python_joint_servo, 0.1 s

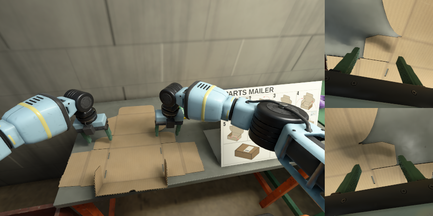R joints 101 17 -89 62 83 -79 49, 609 -111 41, 0 7 -100, -6 -100 -7, 80. L joints 101 22 -88 58 85 -79 32, 629 182 40, -1 -7 -100, -6 -100 7, 80. Torso joints 432. Base. Head -10 40. Camera 184 -15 552, 75 -13 -64, -17 -98 0
right.servo_j([1.766, 0.297, -1.551, 1.081, 1.454, -1.386, 0.848])
right.gripper.move(0.080)
left.servo_j([1.768, 0.391, -1.540, 1.015, 1.489, -1.387, 0.558])
left.gripper.move(0.080)
torso.move(0.432)
base.move(0.000, 0.000, 0.000)
head.move(-0.175, 0.698)

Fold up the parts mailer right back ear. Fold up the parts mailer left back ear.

right.servo_j([1.761, 0.292, -1.551, 1.068, 1.451, -1.381, 0.841])
left.servo_j([1.764, 0.388, -1.541, 1.009, 1.485, -1.382, 0.557])
head.move(-0.172, 0.698)
